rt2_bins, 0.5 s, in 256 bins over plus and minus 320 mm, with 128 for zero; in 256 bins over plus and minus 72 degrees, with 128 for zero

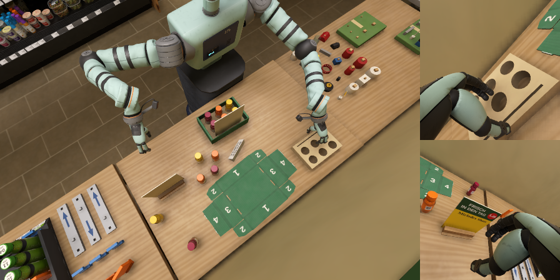R 317 -505 265, 1 1 -100, 82 -58 0, 45, tips 13 10 105, 18 68 106, 3 68 105. L 678 138 66, 1 0 -100, -100 2 -1, 52, tips 13 -7 105, 18 -71 106, 4 -72 105. Base. Camera 670 -405 956, -30 14 -95, 58 81 -6

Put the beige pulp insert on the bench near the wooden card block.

0 128 129 128 128 128 128 112 128 128 128 128 128 128 128 128 128 127 129 128 128 128 128 90 128 128 128 128 128 128 128 128 128 128 128 128
